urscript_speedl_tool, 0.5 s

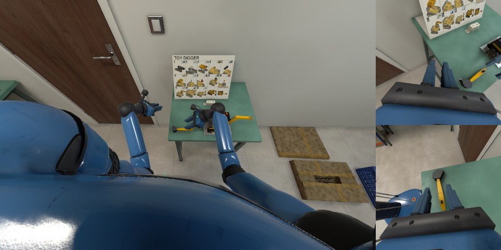R -5 675 390, -71 71 2, 3 0 100, 38. L -183 622 483, 45 66 60, 77 5 -63, 18. Base. Camera 761, 0 87 49, 100 0 0

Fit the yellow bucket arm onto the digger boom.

speedl(in_tool([-0.007, 0.001, 0.021, 0.00, -0.01, 0.00]), a=5) # right
rq_move(151) # right
speedl(in_tool([-0.014, -0.054, -0.008, 0.03, 0.06, -0.15]), a=5) # left
rq_move(205) # left
set_base([0.000, 0.000, 0.000])
